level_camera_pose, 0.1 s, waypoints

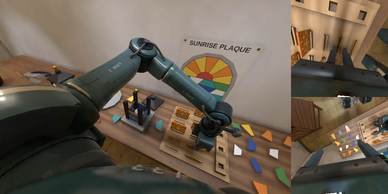R 452 127 -8, 0 100 0, -78 0 63, 110. L 223 475 215, 0 100 0, -44 0 -90, 20. Base. Head 39 42. Camera 520, 0 67 74, 100 0 0
R613532248500600500422500563110 L556619304500600500456500410020 B500500500 E500500

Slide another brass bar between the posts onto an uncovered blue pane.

L556623304 E497499
